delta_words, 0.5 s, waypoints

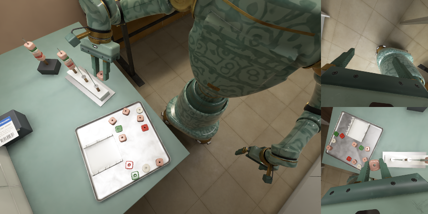R -187 446 320, -18 90 -40, -91 0 42, 28. L 458 740 63, 0 100 0, -84 0 54, 110. Base. Camera 1413, 4 91 41, 100 -5 0

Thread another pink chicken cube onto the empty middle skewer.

R left 73 up 13 away 70 cw 13 close 5 L right 0 B500500500
